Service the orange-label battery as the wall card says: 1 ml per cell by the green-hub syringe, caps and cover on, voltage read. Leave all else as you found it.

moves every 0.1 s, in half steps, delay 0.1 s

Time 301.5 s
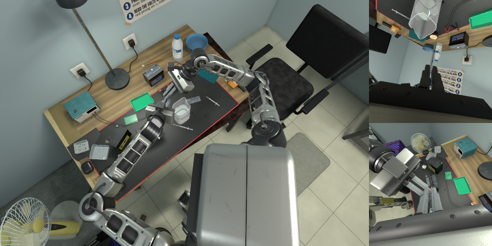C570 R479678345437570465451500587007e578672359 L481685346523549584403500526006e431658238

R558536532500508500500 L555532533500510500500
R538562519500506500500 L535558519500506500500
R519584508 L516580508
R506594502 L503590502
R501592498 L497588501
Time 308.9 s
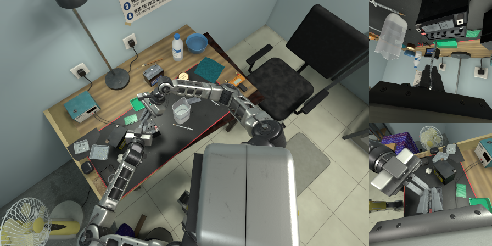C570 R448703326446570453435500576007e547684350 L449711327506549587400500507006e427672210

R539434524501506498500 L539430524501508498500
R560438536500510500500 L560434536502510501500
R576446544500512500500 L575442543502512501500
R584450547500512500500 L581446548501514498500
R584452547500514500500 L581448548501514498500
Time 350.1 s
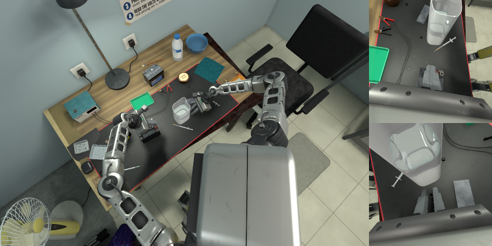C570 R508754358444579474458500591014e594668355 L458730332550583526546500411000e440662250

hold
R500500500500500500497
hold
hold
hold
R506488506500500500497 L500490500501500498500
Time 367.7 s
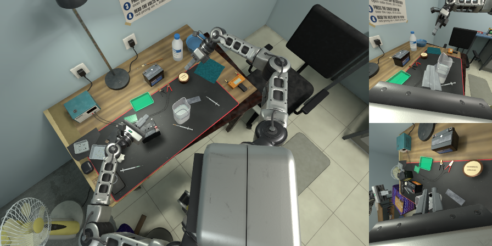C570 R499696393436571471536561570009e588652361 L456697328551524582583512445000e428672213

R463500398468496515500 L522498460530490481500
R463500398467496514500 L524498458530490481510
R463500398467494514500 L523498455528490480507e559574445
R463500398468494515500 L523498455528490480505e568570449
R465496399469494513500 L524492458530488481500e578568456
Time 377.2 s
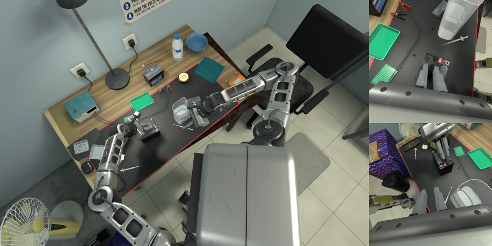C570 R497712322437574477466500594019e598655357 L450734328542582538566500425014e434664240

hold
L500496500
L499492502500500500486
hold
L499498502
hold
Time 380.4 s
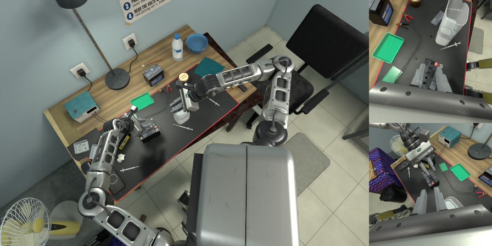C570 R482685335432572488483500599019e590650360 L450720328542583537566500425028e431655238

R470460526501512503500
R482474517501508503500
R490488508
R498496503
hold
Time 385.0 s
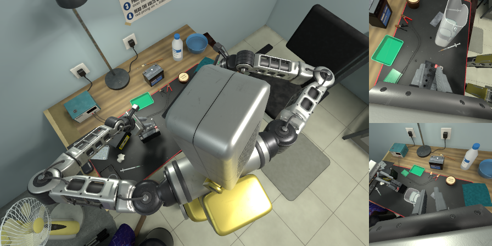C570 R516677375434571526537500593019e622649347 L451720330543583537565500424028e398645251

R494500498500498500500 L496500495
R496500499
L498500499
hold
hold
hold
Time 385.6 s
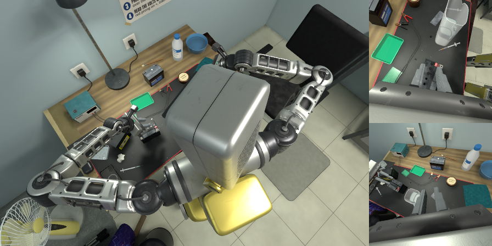C570 R515677375434571525536500593019e621649348 L450720329543583536565499424028e398645249

R500502500
R500508500e500508500 L500498500e499504497
R500514500e500516500 Le499510494
R500522500e500522500 Le500516493
R500528500e500528500 Le500520490
R500532500e500534500 Le500524490
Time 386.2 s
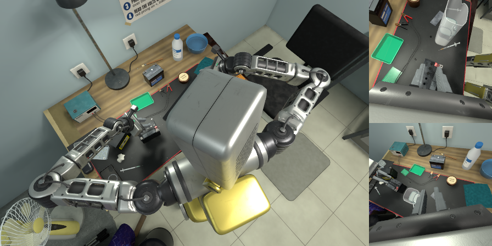C570 R515680375434571525536500593019e621652348 L450720328543583536565499424028e398647248

R500534500e500536500 Le500526490
R500538500e500536500 Le500526490
R500538500e500536500 Le500526490
R500538500e500536500 Le501526491
R500536500e500538500 Le501530491
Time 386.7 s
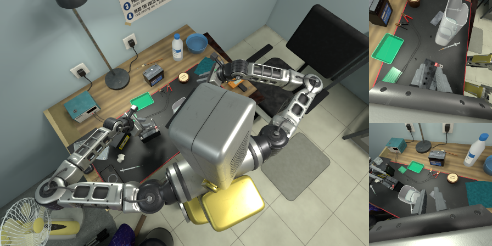C570 R515691375434571525536500593019e621662348 L450720329543583537565500424028e398654246

R500530500e500536500 Le500528493
R500524500e500528500 L500500500e501522496
R500520500e500520500 Le501516498
R500514500 L500502500
hold
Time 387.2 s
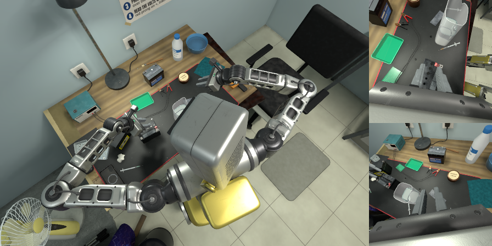C570 R515698375434571525536500593019e621670348 L450720329543583536565500424028e398661244

hold
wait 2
L500500500
L500490500
L501476503500502500500
L500458510500508500500
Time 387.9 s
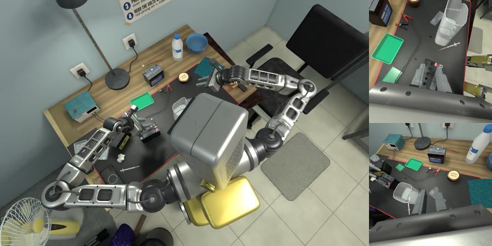C570 R515699375434571525536500593019e621671348 L450720329543583536565499424028e398661244

L498444521500514500500
L495440533501520498500
L493444546501526498500
L494460556501532498500
L496482560499534497500
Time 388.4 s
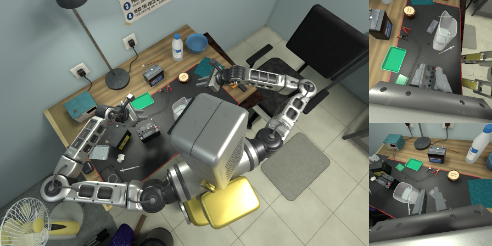C570 R515699375434571525536500593019e621671348 L449706336549582530553499415028e399657251

L497516551501536496500
L496542538502536497500
L497566522501534498500e516524554
L499580509501534498500
L501586503503534499500
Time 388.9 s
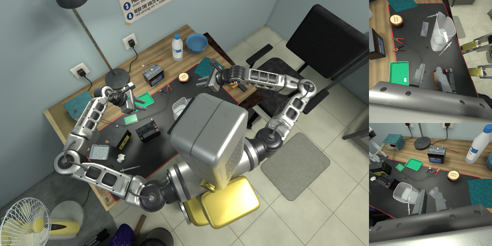C570 R515699375434571525536500593019e621671348 L448709347558580514525498403028e403660270

L500588500504534498500
L500588500501532498500
L498588499501532498500
L498580499501526498500
L500568500500520500500
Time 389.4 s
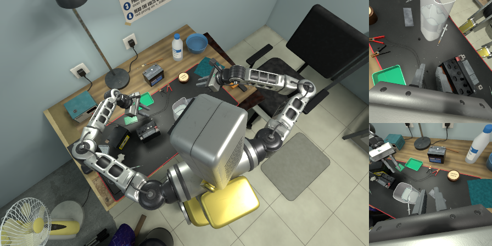C570 R515699375434571525536500593019e621671348 L448735348561579494491499400028e408672282

L499550502502512501500
L500532500502506501500e509510511
L498516499
hold
hold
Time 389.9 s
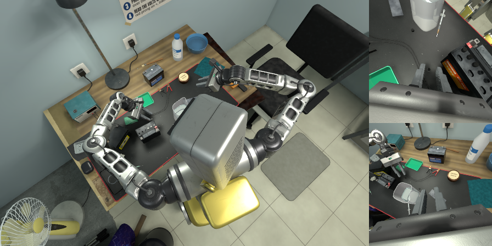C570 R515699375434571525536500593019e621671348 L448747347560579488480500402028e412678287

hold
L503504502500500500497
L507512500500500500496
L510520500500500500497
L511524498
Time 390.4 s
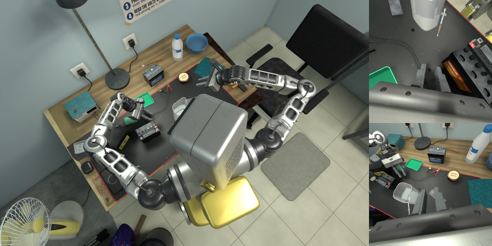C570 R515699375434571525536500593019e621671348 L449749347560579488480500402022e412679287

L508524498
L506520499
L503512499
L500506500
L500504500
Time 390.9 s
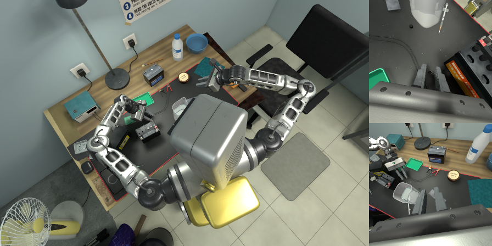C570 R515699375434571525536500593019e621671348 L451754347560579488480500402022e414682288

L500502500
hold
L500498500500500500497
hold
L500500500500500500497
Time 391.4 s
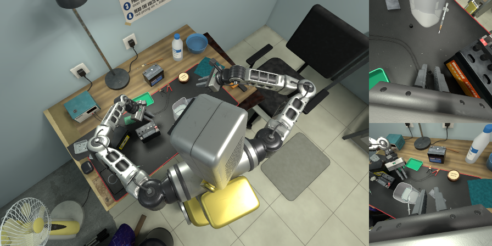C570 R515699375434571525536500593019e621671348 L451754347560579488480500402019e414682288

hold
L500500500500500500497
hold
L500500500500500500497
hold
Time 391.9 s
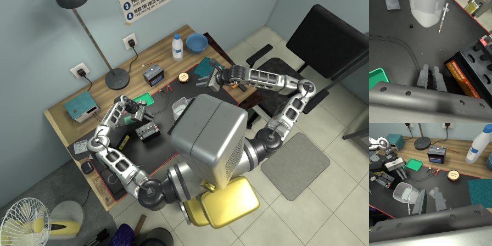C570 R515699375434571525536500593019e621671348 L451754347560579488480500402010e414682288

L500500500500500500497
hold
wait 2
R500492500 L494490506
R497484501498500503500 L489476512
R493478500494498506500 L484458520501498498500
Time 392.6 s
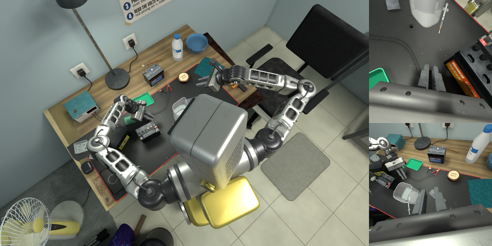C570 R515698375434571525536500593019e621671348 L450754347560579488480500402009e414682288

R489476498489496509500 L483448525503498495500
R485476497483494515500 L490440525508496488500
R482480498479494517500 L503438521510496482500
R478484497477494520500 L516442516513494477500
R478486497475494522500 L527448511518490473500
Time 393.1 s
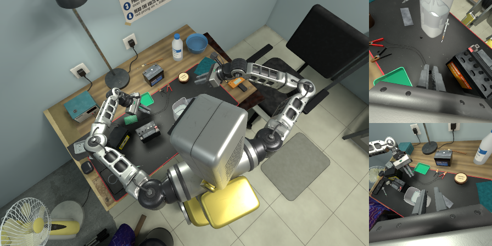C570 R512692374426566514531516594019e621671348 L448739353567574493483506402009e413678288

R478486497475494522500 L532450507519490472500e477500465
R478486497475494522500 L532450507520490470500
R479488498475494522500 L532448507520490470500
R479486498475494519500 L530448506520492470500
R479486498474494521500 L530448506518492469500
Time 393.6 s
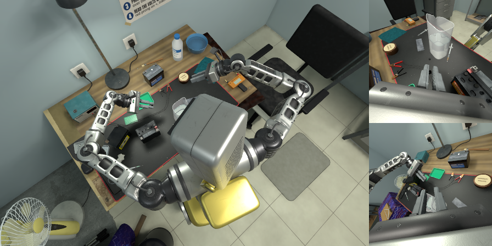C570 R506689374415552497522540589019e619675349 L455727356582557510495525403009e408679279

R479486498475494522500 L530448506518490469500
R481486499475494522500e484520506 L530448506520490470500
R481484499475492522500 L528448505520492470500
R478484500475492522500 L528448505520492470500
R479486498477494520500 L528448505518490469500
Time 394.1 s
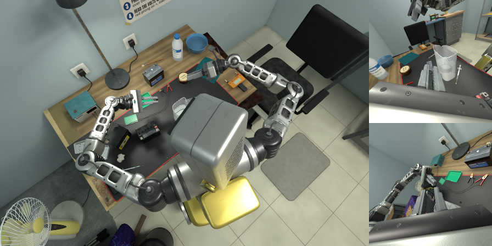C570 R500684373407530480504565576019e614681351 L464711358593526527514543411009e406684272

R481484499477494520500 L527446503518490469500
R483484500475494522500 L527446503520490470500
R483486500475494522500 L527446503520490470500
R481486499475494522500 L527448503520492470500e509528494
R480484501474494521500 L525448502519492472500
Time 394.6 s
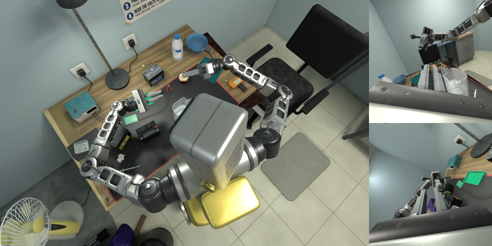C570 R495680373405505470485580558019e608690352 L471696359593493537535552422009e407693268

R482484502474494521500 L525446502519490472500
R481484497478494519500 L525446502518490469500
R478486490480494518500 L522448503518492469500
R474490485484496513500 L521454502518492473500
R473494482489498509500 L519460501516492477500
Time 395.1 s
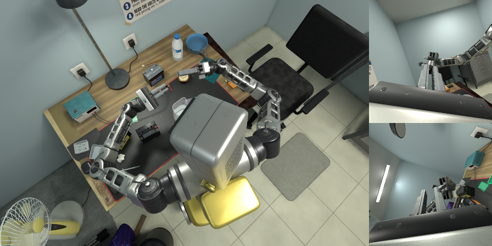C570 R490676372408480466467586538019e599700352 L478681360583461540556552436009e412703268

R479496481494498506500 L513470499512494482500
R483498482 L507482500508496488500
R491500489 L503490499
hold
L500500500
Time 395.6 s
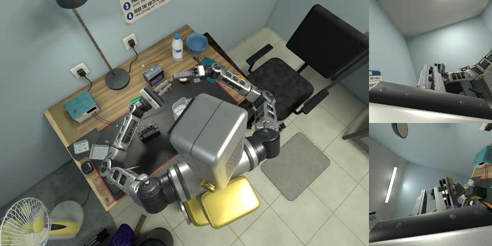C570 R485675368410474466462587533019e596703351 L481674360575447540566550444009e418710270

hold
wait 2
R497500498
R492500494
R488498489
R487498487
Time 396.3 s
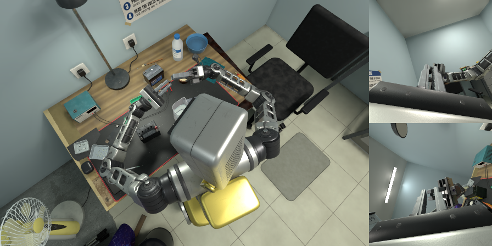C570 R483675367410474466463587533019e595703351 L481674360575447540566550444009e418710270

R487500487
R488500489499500502500
R491500492
R494500494
hold
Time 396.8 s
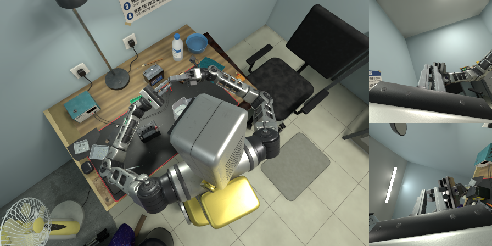C570 R480675364410473466462587532019e593704351 L481674360575447540566550444009e418710270

hold
R500500500500500500497
R500500500500500500496
R500500500500500500497
hold
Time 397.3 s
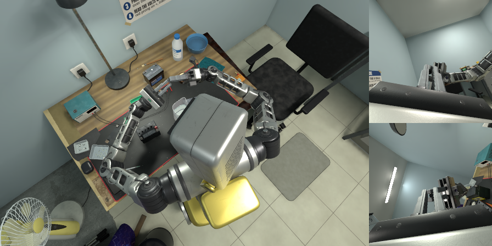C570 R480675364410473466462587532013e593704351 L481674360575447540566550444009e418710270

R500500500500500500497
hold
R500500500500500500497
hold
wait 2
L500500500500500500511
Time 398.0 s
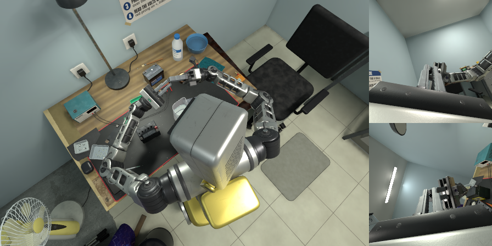C570 R480675364410473466462587532010e593704351 L481674360575447540566550444009e417710270

hold
hold
hold
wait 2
R507502507501500498500 L491500492
R513504513504500498500 L482502483497500501500
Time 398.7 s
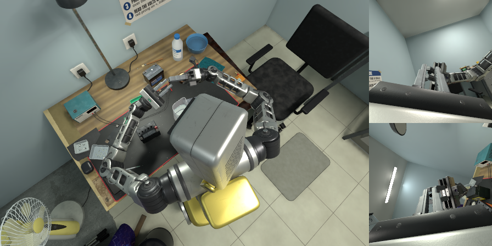C570 R480675364410473466462587532010e593704351 L481674360575447540566550444020e417710270

R511510512509500497500 L470508477492498502500
R504520505515498496500 L457516478487494505500e466476450
R489532488523496491500 L449524483479492510500
R473540472529496489500 L446530490472490513500
R465540459533496486500 L445532496468490512500
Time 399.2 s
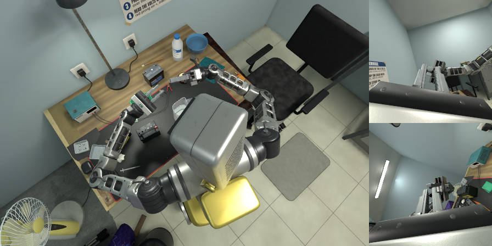C570 R480681364409483461466583544010e594702352 L470679354575457550566546440020e411705259

R459540453535496487500 L445534499467488514500
R456536451535494487500 L444532501467488514500
R454532450534494485500 L443528502468488515503
R454530450534496485500e472460524 L443524502468488515500
R454530447535496487500e467458524 L441518501467488514500
